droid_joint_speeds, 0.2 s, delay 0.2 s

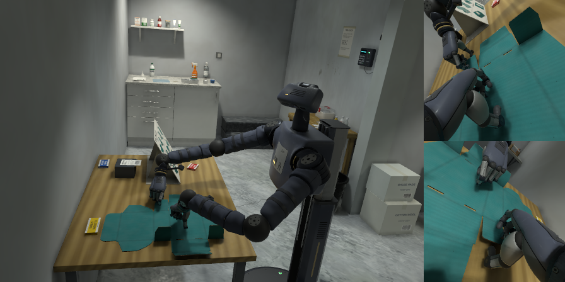R joints 61 23 -60 48 101 -68 -74, 646 -130 9, 2 12 -99, 14 98 12, 27, tips 16 18 106, 16 76 107, 6 43 75, -10 40 66, -21 39 60. L joints 57 30 -69 84 83 -57 -36, 548 47 12, 1 -2 -100, -21 98 -2, 28, tips 16 -17 107, 16 -77 108, 6 -43 75, -10 -40 66, -21 -39 60. Torso joints 649. Base. Camera 654 1284 861, -16 -93 -34, -99 14 8

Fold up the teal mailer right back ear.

[0.12, -0.05, -0.24, 0.04, 0.14, 0.12, 0.13, 0.72, 0.000, 0.000, 0.000, 0.000, 0.000, 0.000, 0.000, 0.000, 0.000, 0.000, 0.000, 0.000, 0.000, 0.000, 0.000, -0.06, -0.03, -0.02, -0.08, -0.01, 0.06, -0.07, 0.71, 0.000, 0.000, 0.000, 0.000, 0.000, 0.000, 0.000, 0.000, 0.000, 0.000, 0.000, 0.000, 0.000, 0.000, 0.000, 0.001, 0.000, 0.000, 0.00]
